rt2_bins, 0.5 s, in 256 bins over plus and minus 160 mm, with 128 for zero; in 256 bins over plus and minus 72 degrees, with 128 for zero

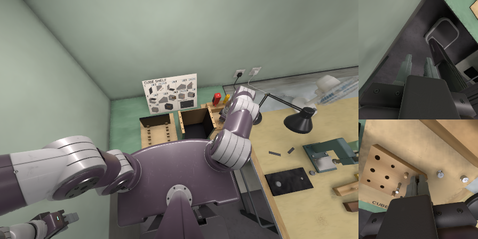R 383 -440 846, 1 -1 -100, 68 -73 1, 6. L -63 401 1265, -1 1 -100, 49 -87 -1, 30. Base. Camera 0 -12 1846, 41 -7 -91, -18 -98 0

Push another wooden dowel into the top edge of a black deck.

0 127 134 189 128 128 129 255 128 128 128 128 128 128 175 128 128 128
